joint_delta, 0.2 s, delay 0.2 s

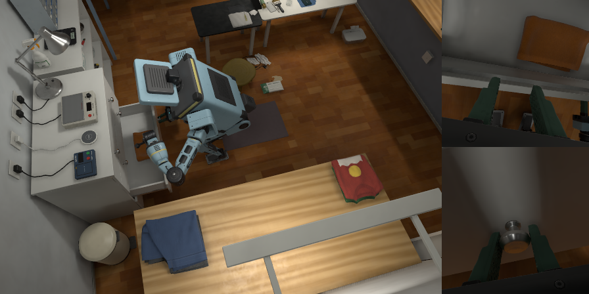R joints 36 38 -65 114 -61 -65 95, 403 -162 374, 91 0 -42, 0 -100 -1, 34. L joints 124 58 -83 133 78 -81 76, 472 198 616, 17 -15 -97, 0 -99 16, 39. Torso joints 115. Base. Camera 208 1154 2414, -10 -43 -90, -97 23 -1

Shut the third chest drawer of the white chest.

R501495502499504496495466 L511504496522498488522500 B500500500
